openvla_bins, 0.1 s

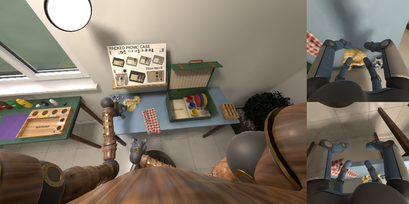R -124 390 937, -4 13 99, -67 -74 7, 75, tips 0 -47 179, 47 0 179, 0 47 179, -47 0 179. L -311 103 989, 7 34 94, -80 58 -15, 60, tips 0 39 179, 40 0 179, 0 -40 179, -40 0 179. Base. Camera 1006, 0 -54 -84

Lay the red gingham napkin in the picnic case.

136 130 129 133 127 127 97 128 128 128 128 128 128 128 128 128 128 128 128 128 128 128 128 128 128 78 128 128 128 128 128 128 128 128 128 128 128 128 128 128 128
